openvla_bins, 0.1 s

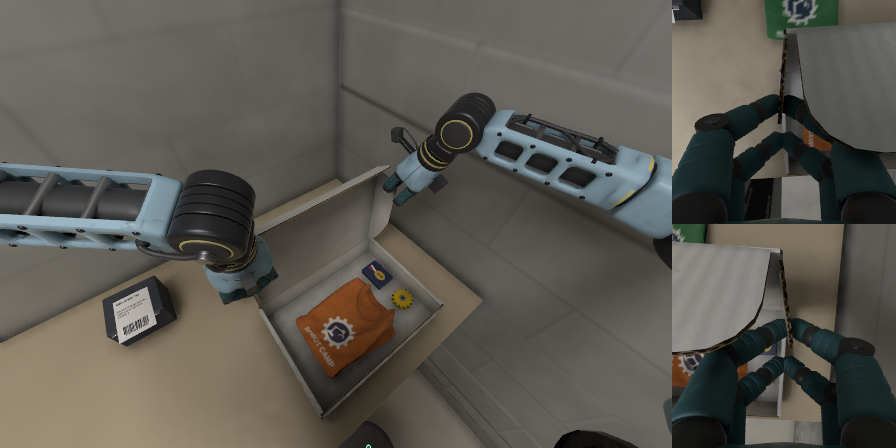R 135 -66 584, -26 37 89, 75 -50 43, 0, tips 19 -3 130, 19 10 131, -19 4 130, -19 -5 130. L -147 94 440, -15 46 88, 84 -41 36, 0, tips 18 4 130, 19 -9 131, -19 -6 130, -19 4 130. Base. Head -3 49. Camera 677, 0 -66 -75

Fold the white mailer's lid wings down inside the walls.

129 131 126 131 129 132 0 128 128 128 128 128 128 128 128 128 128 128 128 131 130 127 131 125 127 0 128 128 128 128 128 128 128 128 128 128 128 128 128 128 128 128 128
